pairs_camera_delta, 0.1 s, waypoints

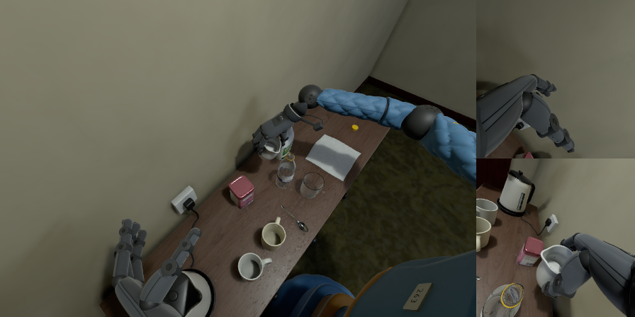R 113 -39 817, -6 60 79, -96 19 -22, 61, tips 18 8 124, 27 84 125, 6 87 125, -15 79 121. L -123 118 363, 18 -81 55, 95 0 -31, 96, tips 17 13 122, 29 -106 124, 6 -107 125, -18 -107 121. Camera 888, -3 -55 -83

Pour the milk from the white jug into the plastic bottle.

R: position x=+20 y=-21 z=+4 rotation rx=+9.9 ry=-10.8 rz=-3.4 grip=-14 thumb thumb_x=+2 thumb_y=+33 thumb_z=-6 index index_x=-2 index_y=-20 index_z=-3 middle middle_x=+0 middle_y=-13 middle_z=-2 ring ring_x=+0 ring_y=+0 ring_z=+0 | L: position x=+0 y=+0 z=+0 rotation rx=+0.1 ry=+0.0 rz=+0.0
